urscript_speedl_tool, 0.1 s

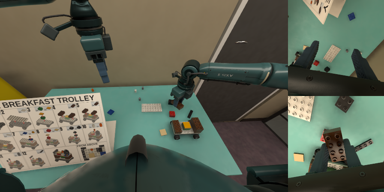R 188 409 345, 1 100 0, 84 -1 55, 31. L -138 185 293, 0 100 0, -34 0 94, 68. Base. Head -3 46. Camera 501, 0 72 70, 100 0 0

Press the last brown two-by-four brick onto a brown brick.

speedl(in_tool([-0.097, -0.090, -0.019, 0.01, -0.01, 0.67]), a=5) # right
rq_move(254) # right
speedl(in_tool([0.000, 0.000, 0.000, 0.00, 0.00, 0.00]), a=5) # left
rq_move(98) # left
set_base([0.000, 0.000, 0.00])
set_head([0.00, 0.00])
